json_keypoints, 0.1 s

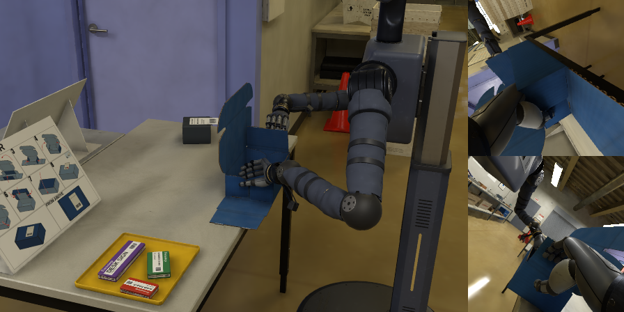R 377 -103 866, -11 68 -73, -12 72 69, 50, tips 15 13 125, 21 77 126, 4 79 125, -13 81 122, -28 81 109. L 429 156 816, 93 0 -37, 6 99 14, 0, tips 20 -41 124, 28 -54 126, 5 -51 124, -12 -47 120, -28 -50 110. Base. Camera -48 1661 1572, 29 -87 -39, -95 -32 1
{"right": {"points": [390.0, -184.6, 953.4, 380.9, -128.1, 842.2, 372.6, -78.0, 890.4], "thumb": [14.8, 13.3, 124.7], "index": [20.6, 77.4, 125.9], "middle": [4.2, 79.2, 125.0], "ring": [-12.6, 80.5, 121.6], "little": [-27.8, 81.5, 109.1]}, "left": {"points": [317.8, 156.1, 861.4, 429.6, 165.5, 817.9, 428.4, 145.8, 815.0], "thumb": [19.7, -40.7, 123.8], "index": [27.8, -53.9, 126.2], "middle": [4.7, -50.8, 123.5], "ring": [-12.0, -47.5, 119.5], "little": [-28.0, -49.8, 109.6]}, "base": [0.0, 0.0, 0.000]}

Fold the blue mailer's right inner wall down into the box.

{"right": {"points": [385.6, -156.9, 956.5, 378.1, -105.1, 843.9, 371.6, -56.1, 885.3], "thumb": [14.8, 17.3, 123.6], "index": [20.6, 75.4, 124.9], "middle": [4.3, 76.1, 125.1], "ring": [-12.6, 75.5, 121.6], "little": [-27.8, 77.9, 109.1]}, "left": {"points": [320.3, 158.2, 851.3, 432.6, 168.2, 808.9, 431.4, 148.5, 805.9], "thumb": [18.4, -68.3, 110.5], "index": [19.5, -36.0, 118.3], "middle": [4.8, -46.2, 120.9], "little": [-27.9, -49.8, 109.6]}}
